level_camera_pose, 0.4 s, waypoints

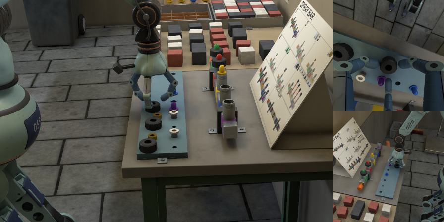R -65 608 1395, 0 100 0, 16 0 99, 48, tips 0 -32 132, 28 16 133, -28 16 132. Base. Camera 647, -2 41 91, 100 4 0
R484652599500600500516500599048t500500500i500500500m500500500 B500500500

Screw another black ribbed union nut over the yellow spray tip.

R484656599500600500516500599049
